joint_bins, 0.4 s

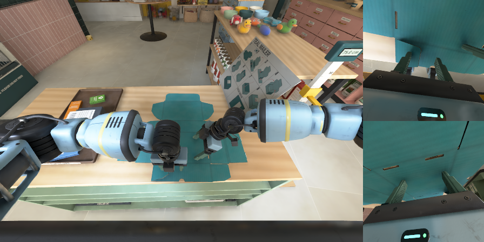R joints 112 35 -112 100 -83 38 -32, 484 -66 18, 1 51 -86, -100 1 0, 90. L joints 99 21 -93 113 -111 88 -90, 388 37 36, 1 0 -100, -4 -100 0, 60. Torso joints 391. Base. Head 0 50. Camera 195 0 540, 64 0 -77, 0 -100 0

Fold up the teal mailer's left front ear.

128 128 128 128 128 128 128 209 129 131 129 131 129 129 127 139 128 128 128 128 128 128
